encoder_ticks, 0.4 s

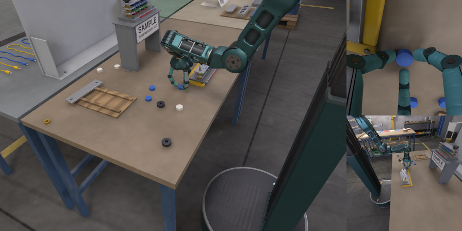R joints 4 17 81 -40 -100 -90, 461 -97 824, 0 0 -100, 18 98 0, 32, tips 0 -24 152, 21 12 152, -21 12 153. Torso joints 738. Base. Camera 62 763 1442, 35 -68 -65, -89 -45 -2
2093,2236,2971,1588,909,1025,32,0,-24,152,21,12,152,-21,12,153,738,0,0,2048

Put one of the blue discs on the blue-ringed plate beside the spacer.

2093,2236,2953,1590,923,1037,11,0,-21,152,16,10,152,-16,10,152,738,0,0,2048
